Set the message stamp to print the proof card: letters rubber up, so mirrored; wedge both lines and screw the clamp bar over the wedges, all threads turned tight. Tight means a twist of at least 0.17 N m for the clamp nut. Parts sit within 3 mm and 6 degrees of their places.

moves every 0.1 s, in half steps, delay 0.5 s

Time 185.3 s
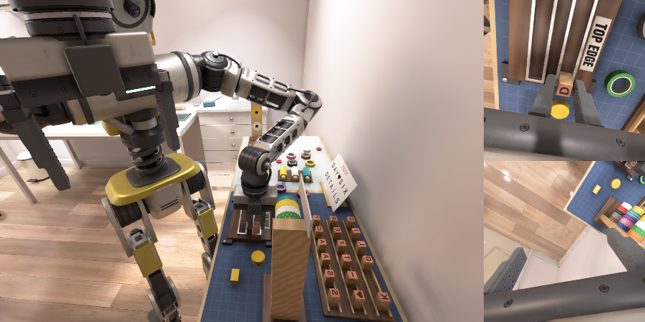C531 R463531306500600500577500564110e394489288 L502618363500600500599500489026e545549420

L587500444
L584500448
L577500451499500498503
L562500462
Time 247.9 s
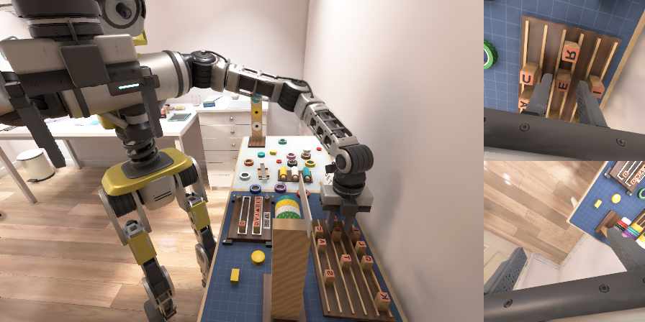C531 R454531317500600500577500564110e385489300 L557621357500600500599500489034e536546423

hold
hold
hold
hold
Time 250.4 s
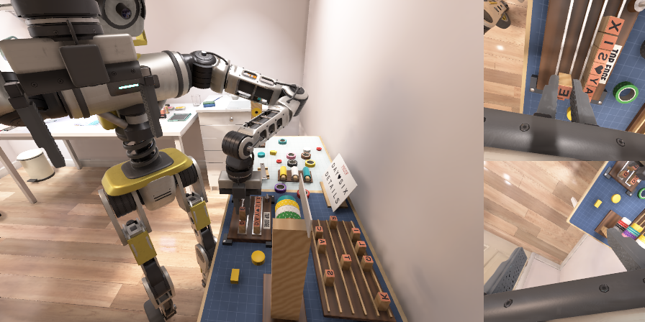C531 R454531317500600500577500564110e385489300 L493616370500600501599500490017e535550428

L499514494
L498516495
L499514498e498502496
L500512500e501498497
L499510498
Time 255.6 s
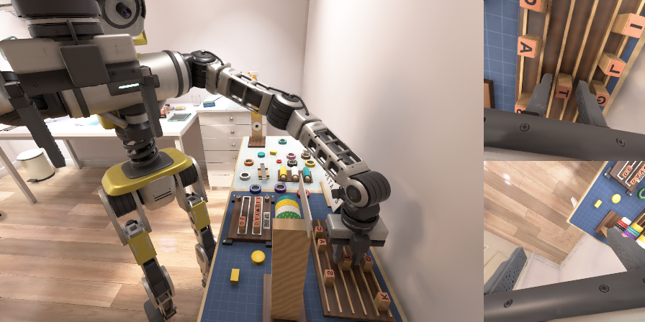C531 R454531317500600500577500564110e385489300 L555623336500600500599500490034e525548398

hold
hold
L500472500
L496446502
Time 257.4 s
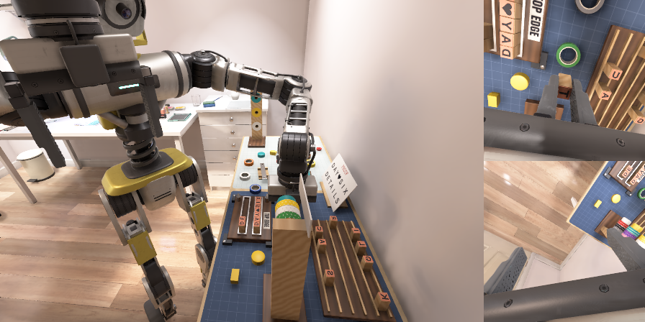C531 R454531317500600500577500564110e385489300 L519609360500600500599500490017e538542429

L463532514
L488536499
L500524496
hold
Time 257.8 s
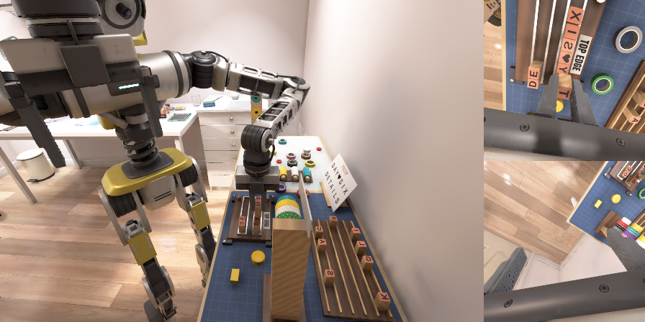C531 R454531317500600500577500564110e385489300 L500610372500600500599500490017e537546433

hold
hold
L500506496
L499514494
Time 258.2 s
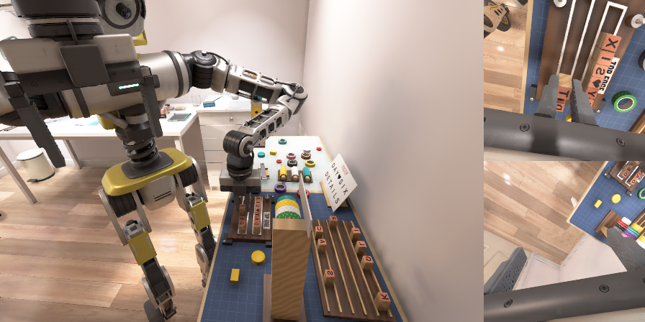C531 R454531317500600500577500564110e385489300 L493617375500600500599500490017e535550432

L500516496
L501514497
L499512498
L498510496
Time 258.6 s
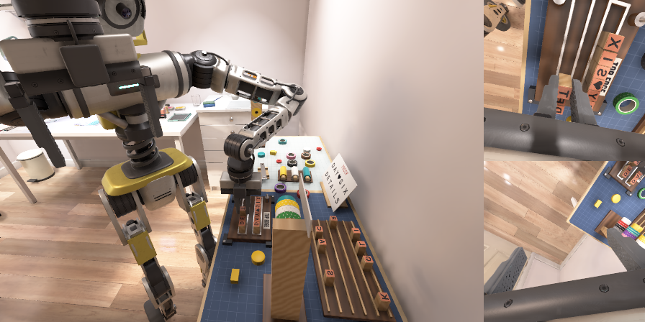C531 R454531317500600500577500564110e385489300 L493618375500600500599500490017e535550432

hold
hold
L500502500500500500510
L500502500500500500508
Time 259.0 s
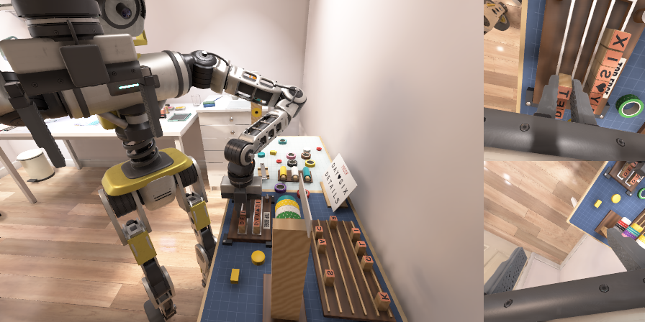C531 R454531317500600500577500564110e385489300 L493621374500600500599500490017e535551431

hold
hold
L500494500
L500474500
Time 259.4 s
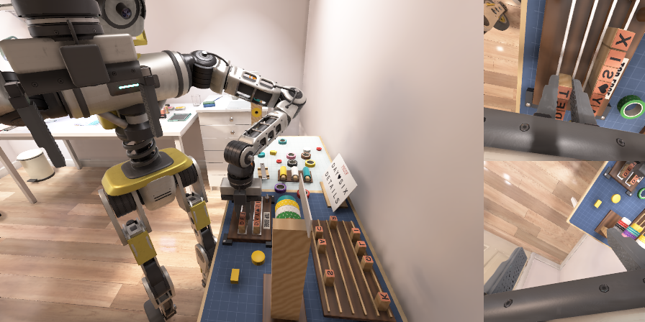C531 R454531317500600500577500564110e385489300 L493621374500600500599500490017e535552431

L507456497e511474500
L534460483
L563474470500500500503
L581488460
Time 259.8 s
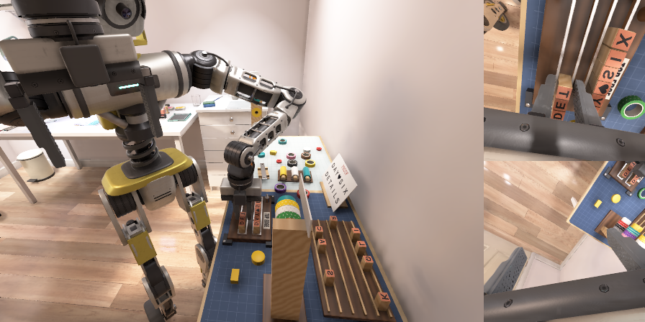C531 R454531317500600500577500564110e385489300 L493621374500600500599500490025e534552431

L588496457500500500503
L589500454
L589500454
L590500456
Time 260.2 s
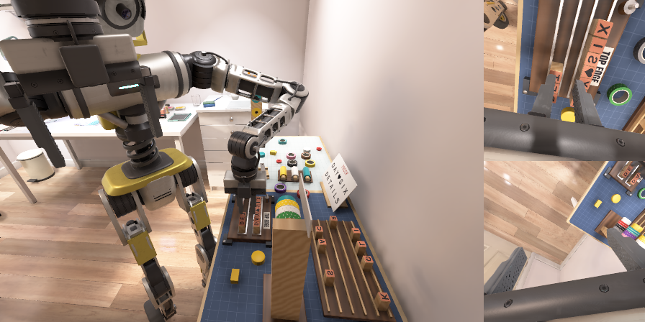C531 R454531317500600500577500564110e385489300 L498614371500600500599500490025e536548431

L588500457499500498503e499490472
L584500458e497490464
L579500461
L561500469
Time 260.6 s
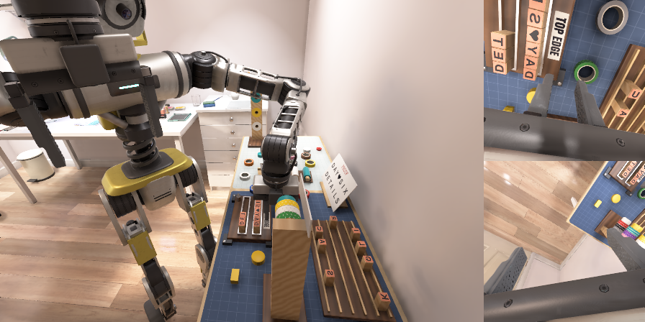C531 R454531317500600500577500564110e385489300 L520613360500600500599500490030e537544429

L541500480
L520500491
L505498498
hold
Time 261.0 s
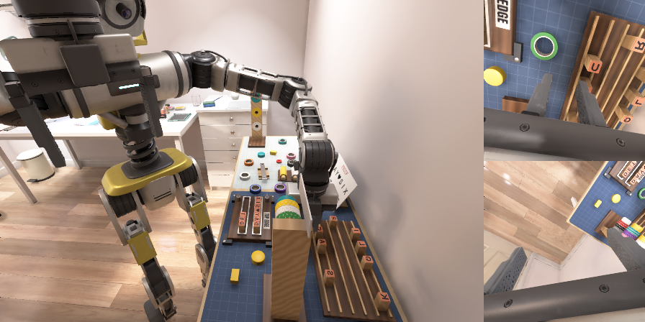C531 R454531317500600500577500564110e385489300 L539613351500600500599500490033e536543421

L500500500500500500500
hold
L500504500
L500524500
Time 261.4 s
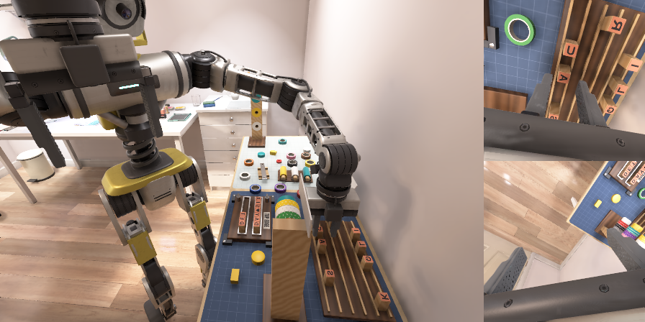C531 R454531317500600500577500564110e385489300 L544613348500600500599500490033e535543418

L500546500
L498550501
L500538500
L500522500
hold
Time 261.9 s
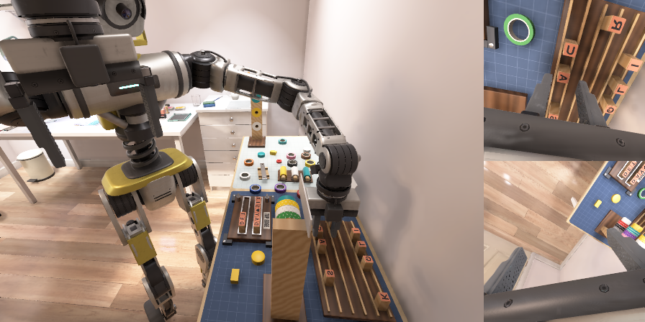C531 R454531317500600500577500564110e385489300 L544615348500600500599500490033e535544418

hold
L500500500500500500467
hold
hold
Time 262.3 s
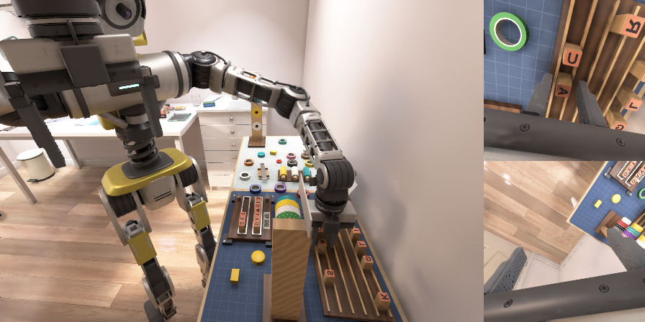C531 R454531317500600500577500564110e385489300 L544623348500600500599500490033e533548416

hold
hold
hold
L500474500
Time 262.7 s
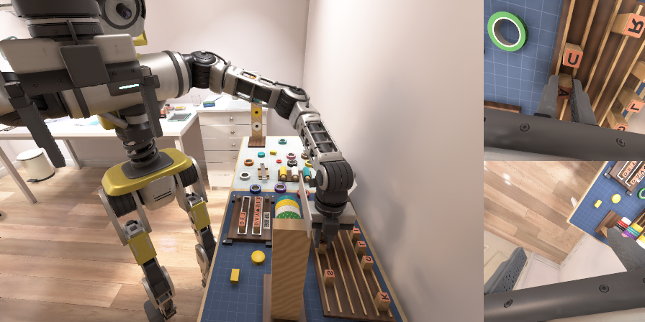C531 R454531317500600500577500564110e385489300 L544623348500600500599500490017e533548416

L496448502
L480436513
L456440530e518468540
L436464543
L420490553
L414502558
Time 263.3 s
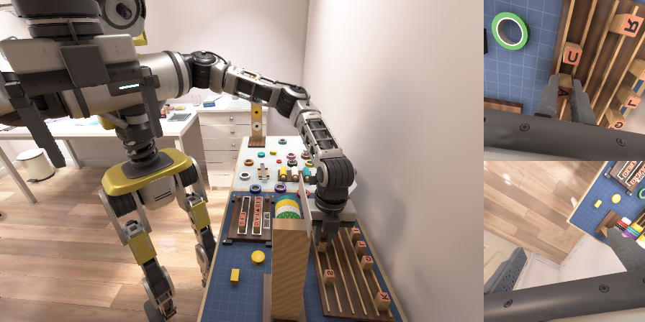C531 R454531317500600500577500564110e385489300 L544618348500600500599500489017e535546418

L414502558
L413500556
L413500556
L413502556e501500522
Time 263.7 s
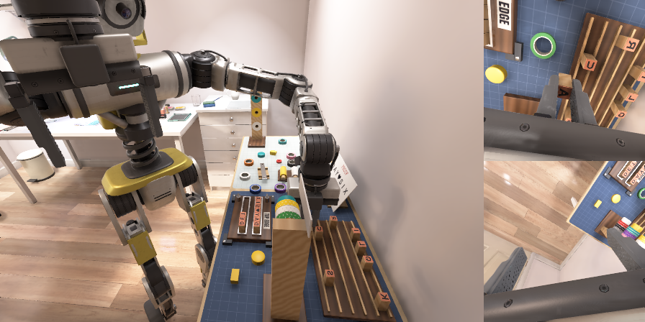C531 R454531317500600500577500564110e385489300 L531609357501600500599499489017e538542428

L415504555
L424512545
L440524533
L466532513
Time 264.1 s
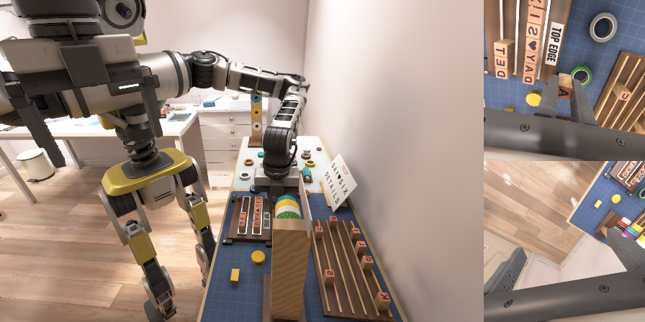C531 R454531317500600500577500564110e385489300 L511609369501600500599499490017e538543436

L488534499
L500522496
L501508497
hold
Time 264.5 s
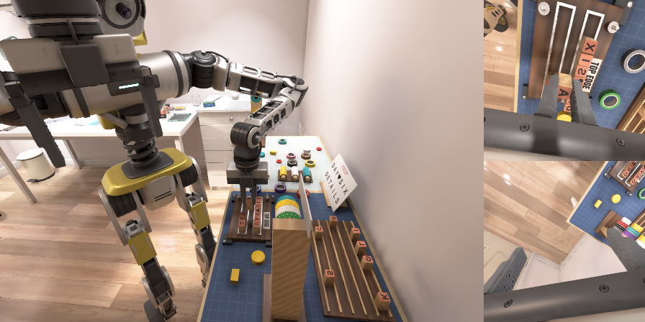C531 R454531317500600500577500564110e385489300 L495612380500600500599500490017e537546437

hold
L499506498
L498514496
L500516496
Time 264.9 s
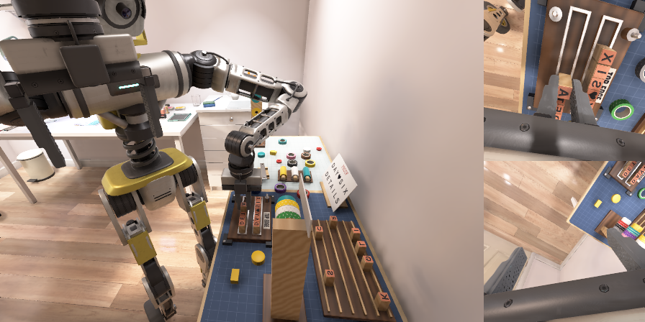C531 R454531317500600500577500564110e385489300 L494617379500600500599500490017e536548436

L500514496
L501512497
L499510498
hold
hold
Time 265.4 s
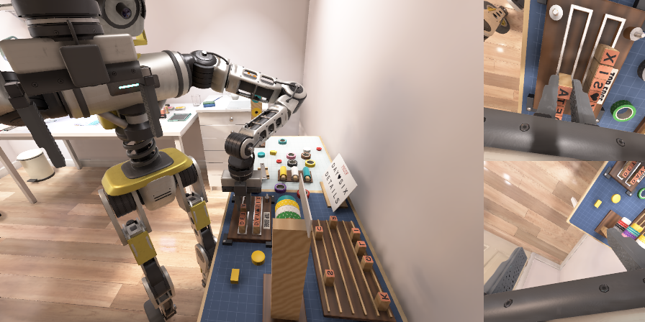C531 R454531317500600500577500564110e385489300 L493619379500600500599500490017e536550435

L500502500500500500510
L500502500500500500508
hold
hold
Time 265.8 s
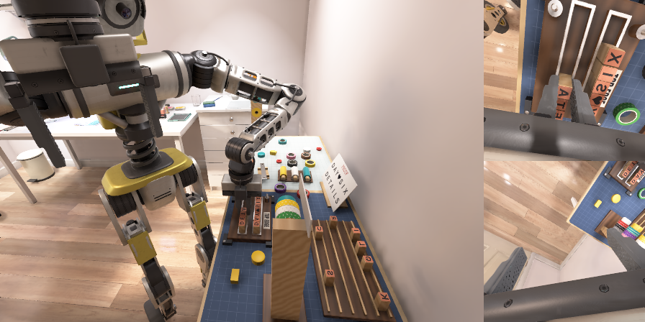C531 R454531317500600500577500564110e385489300 L493621378500600500599500490017e535550435

L500494500
L500470500
L507448497
L545458487499500498500
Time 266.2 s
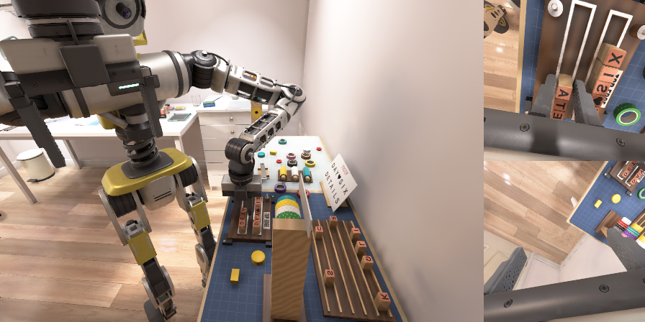C531 R454531317500600500577500564110e385489300 L493622378500600500599500490025e535551435

L584480476500500496503
L603494470499500494500
L608498468499500494500
L609498469499500494500e505482502
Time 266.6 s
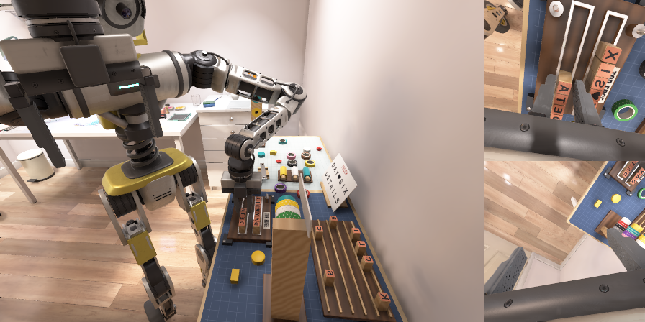C531 R454531317500600500577500564110e385489300 L494616378500600500599500490025e536548435

L607498470499500494503e505484496
L606500468499500494500e503488488
L605500467499500492500
L607500470499500492500
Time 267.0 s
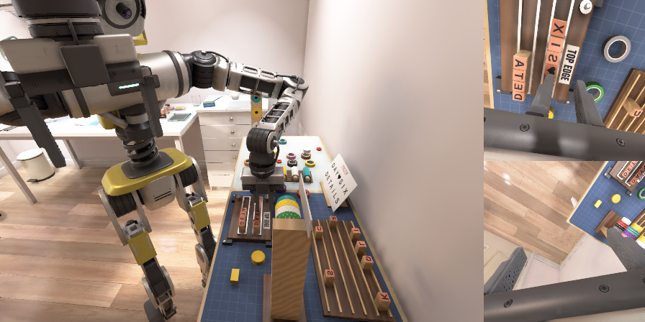C531 R454531317500600500577500564110e385489300 L512613373504600500599496490028e537544438

L606498468497500493500
L603498470499500494500
L596500471499502494503
L575500478499502494500
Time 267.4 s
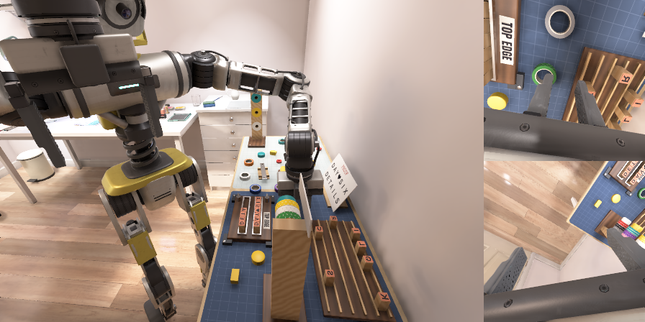C531 R454531317500600500577500564110e385489300 L539613365509600500599491490031e538541435

L550500485
L525500491
L507500497499500498500
L500500500
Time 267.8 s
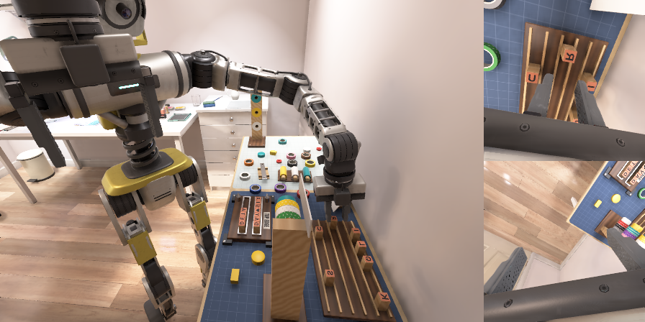C531 R454531317500600500577500564110e385489300 L562613358513599499599487489032e538541427

hold
hold
hold
L500524500
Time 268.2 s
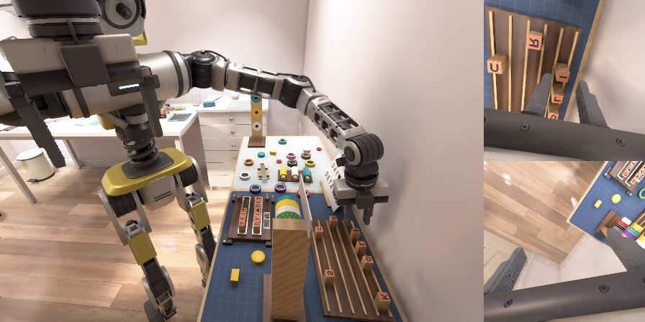C531 R454531317500600500577500564110e385489300 L569613356514599499598486489034e537541423

L500548500
L498550501e493516490
L498538501
L500520500
L500508500
